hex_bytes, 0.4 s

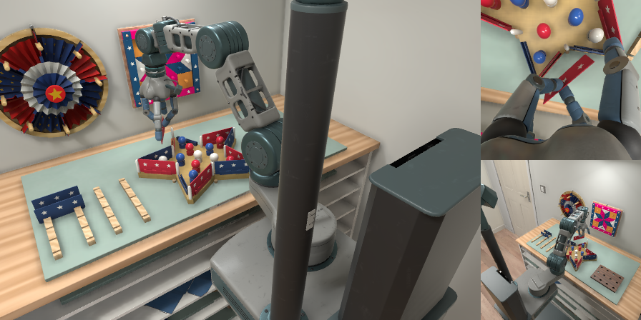R -262 499 992, -2 100 -3, -99 -3 -11, 0, tips 0 -8 156, 98 0 156, 0 6 156, -97 0 156. Base. Camera 630, -1 55 84, 100 1 0

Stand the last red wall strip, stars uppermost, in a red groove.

7207658447FB7F3746FFF800800800800800800800800800800800800800800800
